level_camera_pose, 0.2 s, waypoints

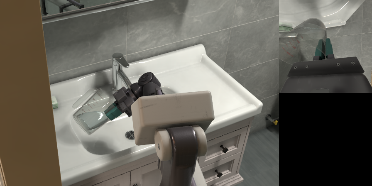R -73 1024 1173, -77 54 -34, 42 4 -91, 7. Camera 1142, 2 62 79, 100 -3 0
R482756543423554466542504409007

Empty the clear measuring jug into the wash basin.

R482755543421551466542504409000
